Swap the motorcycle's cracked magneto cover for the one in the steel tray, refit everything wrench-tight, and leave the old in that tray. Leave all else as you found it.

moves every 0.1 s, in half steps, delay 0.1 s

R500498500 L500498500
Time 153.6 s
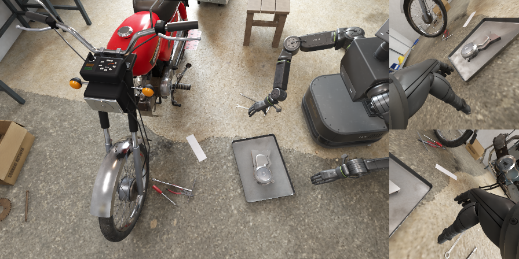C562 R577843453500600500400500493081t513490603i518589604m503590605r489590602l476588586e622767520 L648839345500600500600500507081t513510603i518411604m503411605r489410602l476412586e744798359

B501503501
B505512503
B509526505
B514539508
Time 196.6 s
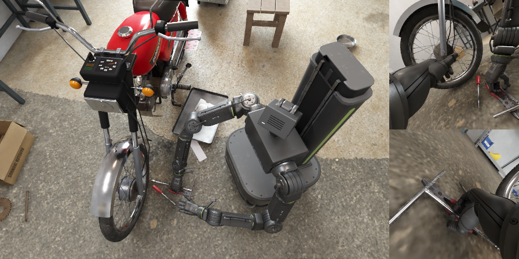C562 R448888349500600500469500405001t515530591i516550592m505537562r492534555l482533550e479786410 L463845316456584532583551479000t554419567i519432588m504429594r489434589l473442576e573836290

Rt501510493i502488493m500500499r500500499l501500499
Rt503520485i504479484m500500497r500500497l501500498
Rt504523483i505477481
Rt503518489i504482487m500500497l501500498
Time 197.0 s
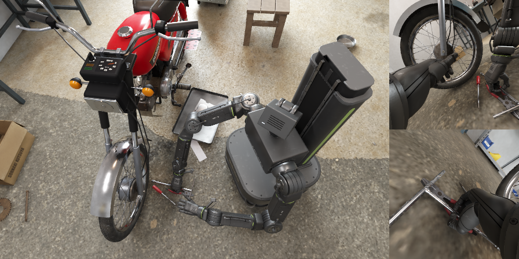C562 R448889349500600500469500405000t515533589i516548591m505537561r492534554l482533549e479786410 L463845316456584532583551479000t554419567i519432588m504429594r489434589l473442576e573836290

Rt503517490m500500497r500500498l500500498
Rr500500498
Rm500500497r500500498l500500498
hold
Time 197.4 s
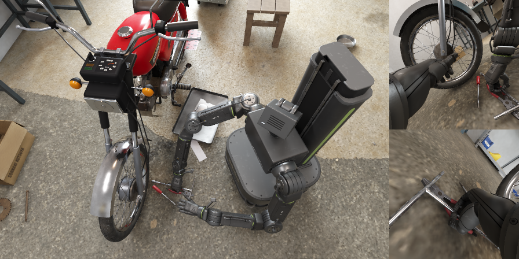C562 R449889349500600500469500405000t515534588i515548591m505537557r492534551l482533547e479786410 L463845316456584532583551479000t554419567i519432588m504429594r489434589l473442576e573836290

Rm500500498r500500498l500501498
Rm500500498r500500498
hold
Rm500501498r500501498l500501498 Le499496492
Le500488476
Le499482462
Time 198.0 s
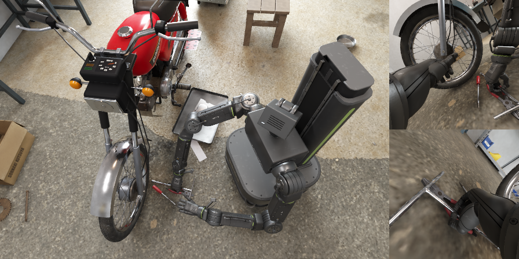C562 R448889349500600500469500405000t515534588i515548591m505537553r492534548l482535544e479786410 L463845316456584532583551479000t554419567i519432588m504429594r489434589l473442576e573836290

R500494500 L499500507
R500490500r499501499 L497504519
R500484500 L496508529502500501500
R500480500 L495510533
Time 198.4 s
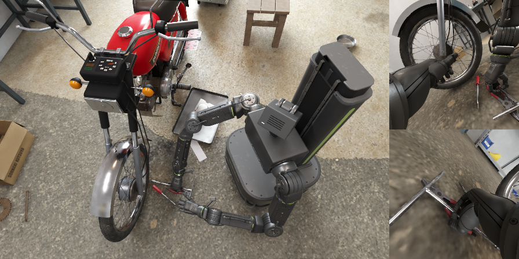C562 R448888349500600500469500405000t515534588i515548591m505538553r492535547l482535543e479786410 L463845317456584532583551479000t554419567i519432588m504429594r489434589l473442576e573834286

R497470500497500492500e495478503 L494512537500500503500
R493460502495500482500i505481486r500501500e495474503 L492514546
R489452504491500471500t504520487i505479483e495478503 L491516553500500503500e489508525
R486448507489500464500t505522484i506477480e496486502 L491516556e487504518
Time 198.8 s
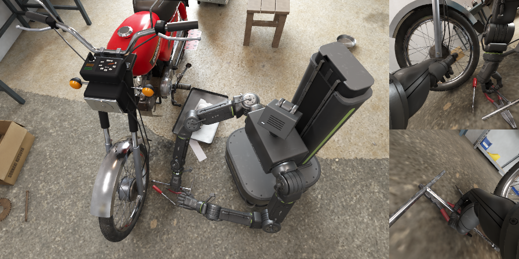C562 R448883349506600498469499405000t515534588i515548591m505538553r491536547l482535543e478783411 L461848324455583532583552480000t554419567i519432588m504429594r489434589l473442576e572836291

R486448507487500460500t505524482i506476478e498494499 L492514549e486502509
R485448505487500460500i506476479e501504498 L493512539500500503500e489502509
R486454504489500464500t505523483e503512497 L495510530e492500506
R488462505491500471500i506476478e504516498 L495508527e492500506
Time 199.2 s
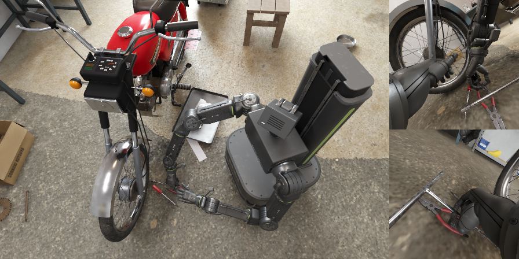C562 R447876350525596492469500405000t514534588i516548591m505538553r491536547l482535543e477780411 L460851332455583532582553480000t554419567i519432588m504429594r489434589l473442576e570837293

R493476505493500481500e503514497 L497506521
Re501510498
hold
hold
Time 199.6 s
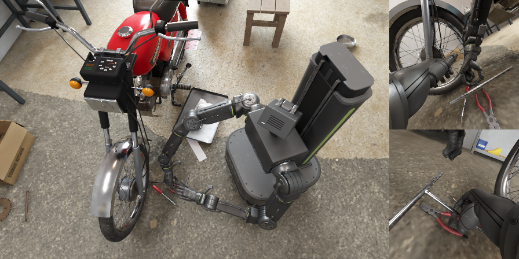C562 R445871350538591488469500405000t514534588i516548591m505538553r491536547l482535543e478782411 L459852335454583532582554480000t554419567i519432588m504429594r489434589l473442576e569837295

R500496500
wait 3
Le498496490
Le492488472
Le487478454
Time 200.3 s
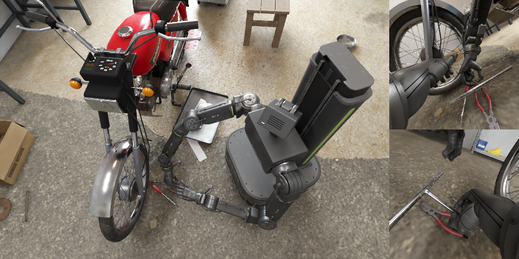C562 R445871350539591487469500405000t514534588i516548591m505538553r491536547l482535543e478782411 L459852335454583532582553480000t554419567i519432588m504429594r489434589l473442576e569837294

L500500500e482472447
L492514506502498501500e483482471
L485534514502496501500e485500508
L475558523502492501500e484514539
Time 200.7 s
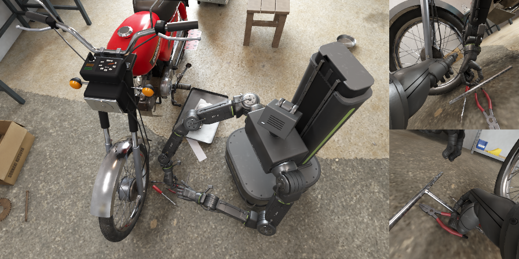C562 R445871350538591487469500405000t514534588i516548591m505538553r491536547l482535543e477782411 L459852336454583532582554480000t554419567i519432588m504429594r489434589l473442576e566833287

L471574527499490502500e481516552
L478574526e482512542
L490564518499496502500e488506526
L499548510e494504513
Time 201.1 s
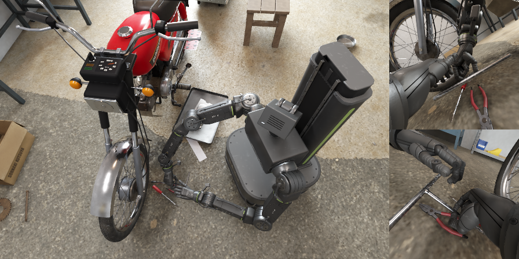C562 R445871350538591487469500405000t514534588i516548591m505538553r491536547l482535543e477782411 L454864340452582530583554484000t554419567i519432588m504429594r489434589l473442576e563835294

L503534505e498502509
L503520503
hold
L502502501
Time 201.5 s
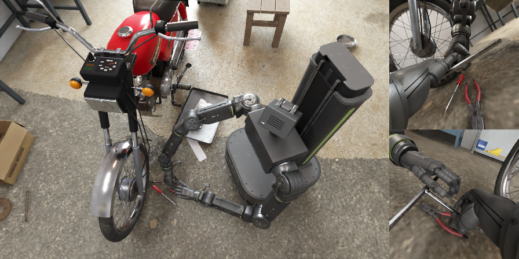C562 R445871350538591487469500405000t514534588i516548591m505538553r491536547l482535543e477782411 L454871341451582530582555485000t554419567i519432588m504429594r489434589l473442576e563836296

Lt497499499
hold
Lt499500500
Lt502501500i500510495m500511494r501511495l501508495
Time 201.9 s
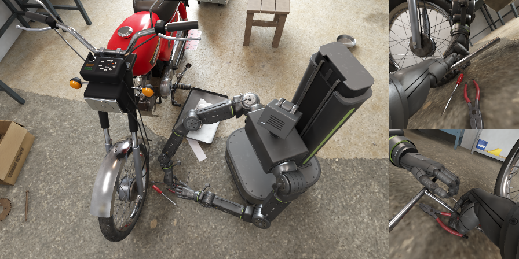C562 R445871350539591487469500405000t514534588i516548591m505538553r491536547l482535543e478782411 L455871341451582529582555485000t552418567i519432588m504429594r489434589l473442576e563836296

Li500511494m500512493r501512494l501509495
Li500510494m500511493r500511493l501509494
Li499509493m501510492r500509492l501507493
Rt506522484i507476477 Li499508492m501509491r500508491l501506493
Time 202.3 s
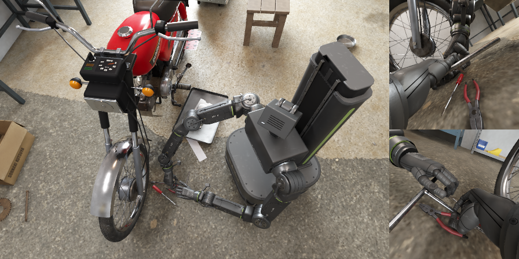C562 R445871350539591487469500405000t514534588i516548591m505538553r491536547l482535543e478782411 L455871341451582530582555485000t553419567i519443583m504440587r490445583l475451571e563836296

Li500507492m500508491r500507491l500505493
Li500505491m500506491r500506491l500504493
Li500505491m500506490r500505491l500503492
Li500505491m500506490r500505490l500503492
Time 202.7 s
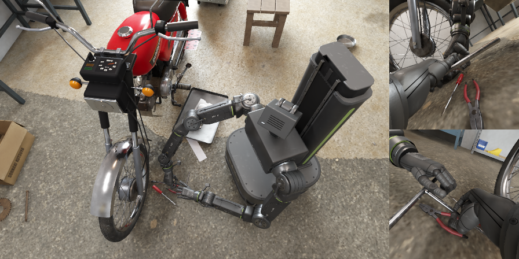C562 R445871350539591487469500405000t515534588i515548591m505538553r491536547l482535543e478782411 L455871341451582530582555485000t553419567i519452573m504451576r490455571l475458562e563836296

Li500505491m500506490r500505490l500504492
Li500505491m500505490r500504490l500503492
Li501500500m500500501r501500500l501500500
Li500500499m500500499r501500500l501500500
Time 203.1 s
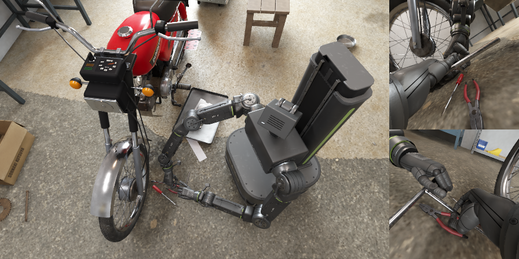C562 R445871350539591487469500405000t515534588i515548591m505538553r491536547l482535543e478782411 L455871341451582530582555485000t553419567i519457562m504457565r490460560l475461553e563836296

Li500500499m500500499r500500499l500500499
Lm500500497r499500498l499500499
Li500500497m500500497r499500497l499500499
Li500500496m500500496r500500497l500500499
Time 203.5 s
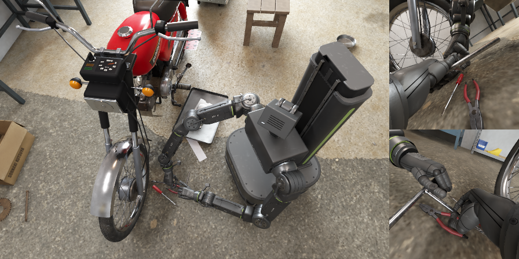C562 R445871350539591487469500405000t515534588i515548591m505538553r491536547l482535543e478782411 L455871341451582530582554485000t554419567i519458561m504458562r490461558l476462551e563836296

hold
Li500500496m500500496r500500497l500500498
Li500500496m500500496r500500497
Li500500496m500500496r500500497l500500498
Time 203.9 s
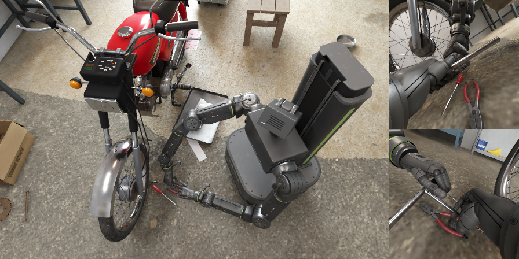C562 R445871350539591487469500405000t515534588i515548591m505538553r491536547l482535543e478782411 L455871341451582530582554485000t554419566i519459559m504458558r490461554l476462550e563836296

Li500500496m500500496r500500497
Li500500496m500499496r500499497
Lm500499496r500499497l500500498
Li500500496m500499496r500499497
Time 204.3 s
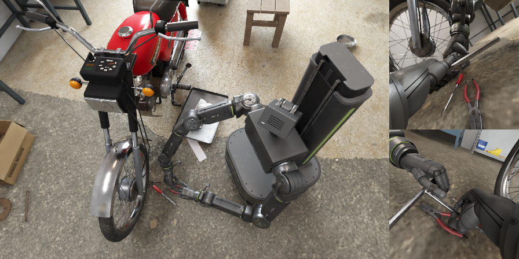C562 R445871350538591487469500405000t515534588i515548591m505538553r491536547l482535543e478782411 L455871341451582530582554484000t554419566i519459557m504459555r490461551l476462548e563836296

Lm500499496
Rt504519489i506478482 Li500500496m500499496r500499497l500500499
Rt504518491i505478486 Lm500499496l500500499
Rt503508505i501492503m500500502r500500501 Li501500496r500499497
Rt500485516i497518516m500500505l500500501 Lm500499496l500500499
R502502501t497464514i496538511m500501506r500498505l501498503 Lr499499497
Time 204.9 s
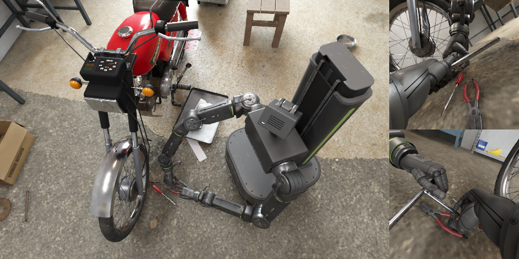C562 R445870350538591487469500405000t515534590i515548592m505538553r491536547l482535543e477782411 L455871341451582529582555484000t554419566i519460556m504459553r490461549l476462546e563836296

Rt496459507i498536505m500499507r500498506l501498504 Li500500496m500499496l500500499
Rt498469500m500499505r500499504l501498506 Li500499496r500499497
Ri501509498 Li500499496r500499497l500500499
Rt500494499r500500502l500500503 Li500499496m500499496r500499497
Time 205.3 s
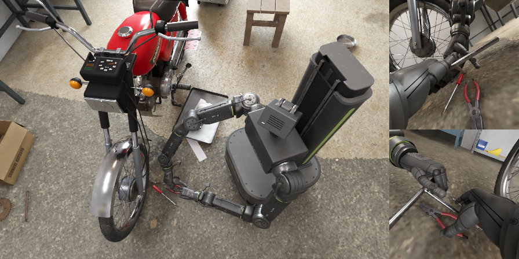C562 R445871350538591487469500405053t512496605i512584605m505537561r491534553l482533547e478782411 L455871341451582530582555484000t554419566i519462554m504460553r489462547l476462545e563836296

Li500499496r500499497l500500499
Rt500501500r500499502 Li500499496r500499497
R496500502499500504500t500506501i500495501 Li500499496
R492502503495502512500t500511501i500489501r500500501e500510524 Lr500499497l500500499
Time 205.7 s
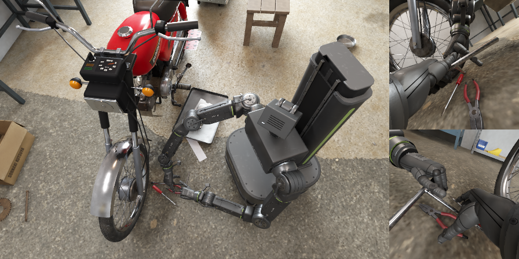C562 R445871350539591487469500405060t513490603i513589604m505537562r491534554l482533550e478782411 L455871341451582530582555484000t554419566i519463552m504460553r490463545l476462544e563836296

R485506505489506522500t500514501i500489501e500518545 Li500499496
R478510504484510531500t500512500i500488500e503528561 Lr500498497
R473512506481512537500t500511500i500487500e507536565 Li501498498m500499495l500499499
R471512506481512540500t500512500i500487500 Lr499498497
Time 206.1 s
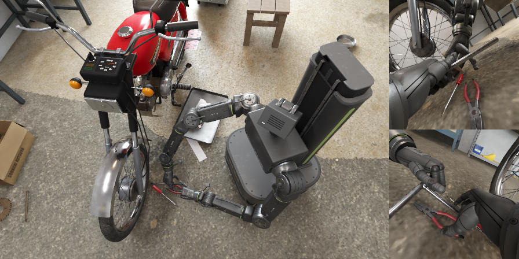C562 R443872351529594482467492406040t513504605i513576605m505537562r491534555l482533550e477784417 L455871341451582530582555484000t553419566i519464547m504460553r490464542l476462544e563836296

R473510506483510538500t500504500i500495500 Li500497500
R479510506486508531500t501515498i501487498m500500499r500500499l500500499 Lr500498497
R485506505490506521500t500499500i500498500m500500501r501500500l501500500 Lm500498495r500498498
Rt500502500i500497500r500500501l501500500
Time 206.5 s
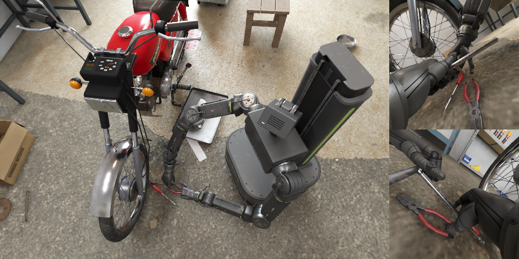C562 R438874351509596472465477409025t513513605i513565605m505537562r491534555l482533550e480791427 L455871341451582530582555484000t553418566i519463547m504461551r489464540l476462544e563836296

Rt500511498i501489498m500499500r500500499 Li501498499m500498496
Rt503531489i504471489m500500497r500500498l500500498 Lm500498496
Rt500506499i500495499m500500499r500500499l499500500 Li500498499
Rt499489502i499512503m500501501r500500501l500500501 Lm500498497
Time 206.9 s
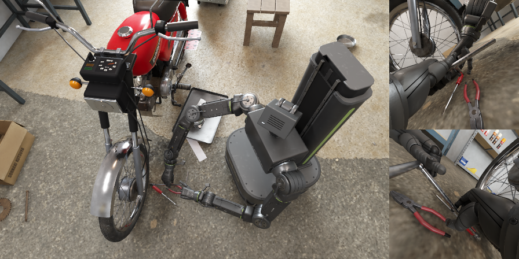C562 R436874351502595469465472411002t513529602i514549602m505536561r492534555l483533549e481793428 L455871341451582530582555484000t553419566i520462547m504462547r490464539l476462544e563836296

Ri498518505m500500502 Li500497500
Rt499495502i499506502
Rt500505501i500497501 Lm500497499
Ri500494500
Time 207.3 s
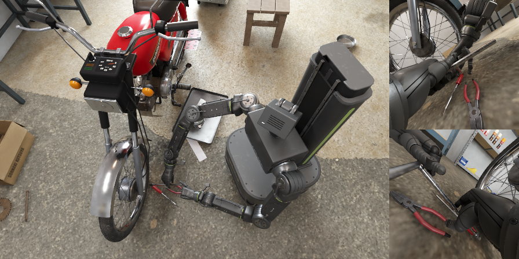C562 R436874352502595469465472411016t512520604i513561606m505537562r492534555l482533550e481793428 L455871341451582530582555484000t554419566i519461547m504463544r490464539l476462544e563836296

Rt500506500i500494500
Rt500505500i500493500
Rt500505500i501493500
Rt500504500i500499499
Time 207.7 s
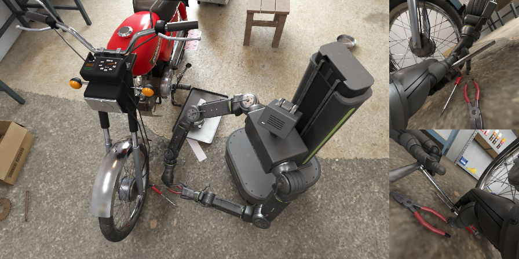C562 R436874351502595469465472411005t513528605i513554606m505536562r492534556l482533550e481793428 L455871341451582530582555484000t554419566i519461547m504462545r490464539l476462544e563836296

Rt500505500
Rt500505500i500500499
Rt500505500
Rt500504498i500495499
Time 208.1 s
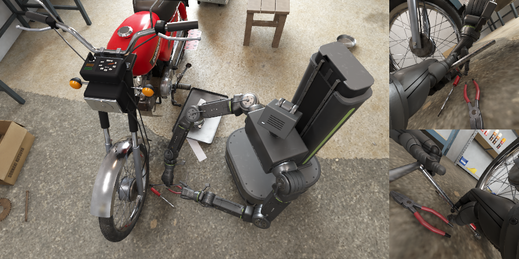C562 R436874351502595469465472411000t513532605i513553605m505536562r492534556l482533550e481793428 L455871341451582530582555484000t554419566i519461547m504462545r490464539l476462544e563836296

Rt502518491i503480492m500500498r500500498l500500498
Rt505532478i507466479m500500497
Rt508538467i511460467r500500497
Rt507534470i510462468m500500497l501500498 Ll499500499
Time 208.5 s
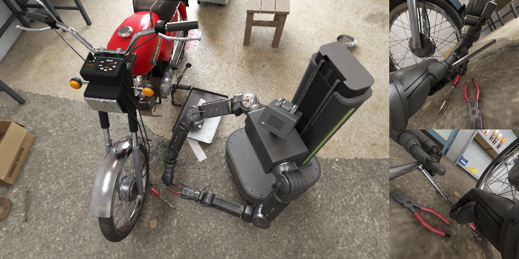C562 R436874351502595469465472411000t514542601i514547604m505536561r492534554l482533549e481793428 L455871341451582530582555484000t554419566i519461547m504462545r490464539l476462544e563836296

Rr500500498
Rt507530473i510460467m500500497r500500498l501500498
Rr500500498l500500498 Ll500499499
Rm500500497r500500498l500500498
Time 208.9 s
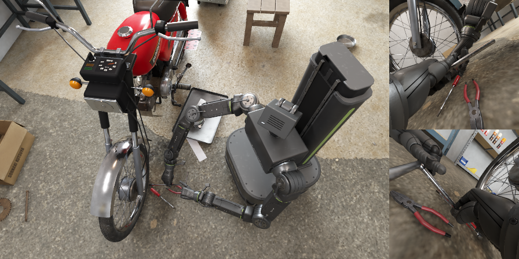C562 R436875351502595469465472411000t513547599i514550604m505537558r492534551l483533547e481793428 L455871341451582530582555484000t554419566i519461547m504462545r490464539l475463543e563836296

Rr500500498l500500498
Rm500500498r500500498 Ll500499499
Rm500500498l500501498
Rm500500498r499501498
Rm500500498
Rl500501499 Ll500499499
Rm500500498r500501499
hold
Rr500501500
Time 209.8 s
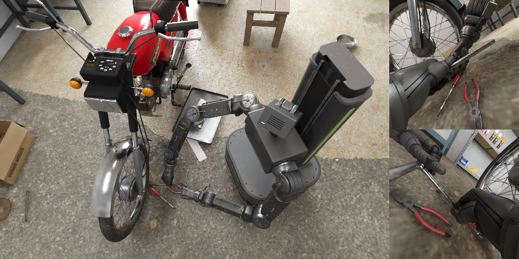C562 R436875351502595469465472411000t513547598i514550604m505538553r492535547l482535543e481793428 L455871341451582530582555484000t554419566i519461547m504462545r490464539l476463543e563836296

Rr500501500
hold
R500496500
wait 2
R500496494t504518487i505474486
R496494489t500502499i500497499
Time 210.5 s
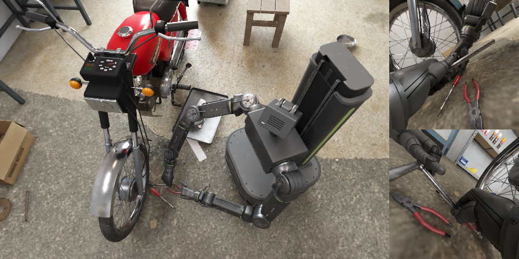C562 R436874351502595469465472411000t513547598i514550604m505538552r492536547l482535543e481793428 L455871341451582530582555484000t554419566i519461547m504462545r490464539l476463543e563836296

R495494485t500499500i500501500
R495494485t500499500i500502500 Ll500499499
R496496489t500496500i500502500m500500501r500500501l500500501
Rt501483503i500507500m500499505r500500503l500499502 Lt496499500
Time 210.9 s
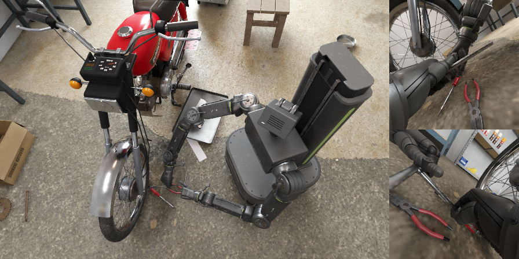C562 R436874349503595469465472411000t512543600i513553604m506537552r492536547l482535543e480793426 L455871341451582529582555485000t554419566i519461548m504462545r490464539l476463542e563836296

Rt501477504i500506501m500500506r500499503 Lt496498500l499499499
Rt501476504i499504501m500500506r500498505l500499505 Lt495498499
Rt500493502i499498501m500500506r500498506l501499506 Lt496498499
Rt500500501i500496500r500499505 Ll500499499
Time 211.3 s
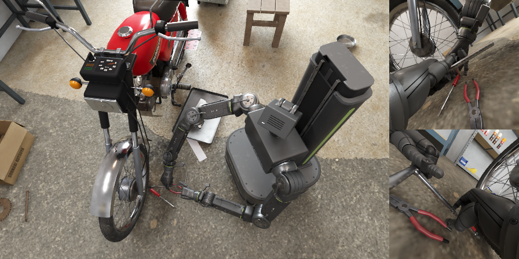C562 R435874349502595469465472411016t513520604i513559605m506537559r492534552l482533547e480793425 L455871341451582529582555485000t549417566i519461547m504462545r490464539l475463542e563836296

Ri500494500 Lt498499500
Rt500502500i501494500
Ri500495500 Ll500499499
Ri501494500 Lt499500500
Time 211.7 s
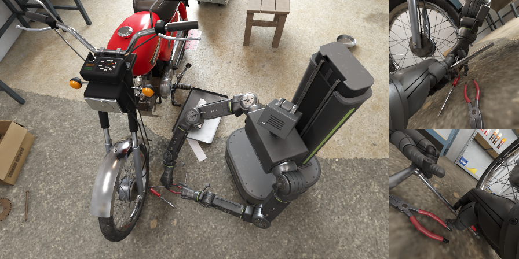C562 R435874349502595469465472411010t513522605i513552606m506537562r492534555l482533550e480793425 L455871341451582529582555485000t547416566i519461547m504462545r490464539l475463542e563836296

Ri501494500
Ri501494500 Ll500499499
Ri500494500
Rt500506499i500494498
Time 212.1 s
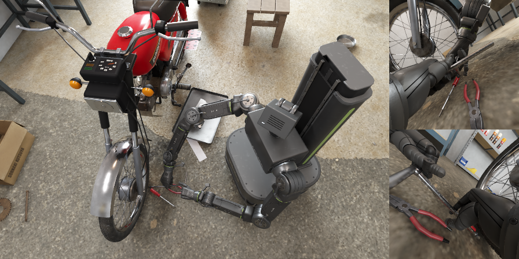C562 R435874349502595469465472411007t513523605i514547606m506537562r492534555l482533550e480793425 L455871341451582529582555484000t546416566i519461547m504462545r490464539l476463541e563836296

Rt502523492i504478489m500500498r500500498l500500498
Rt505538480i509465474m500500497
Rt507541470i511463461r500500497
Ri510466464m500500497l501500498
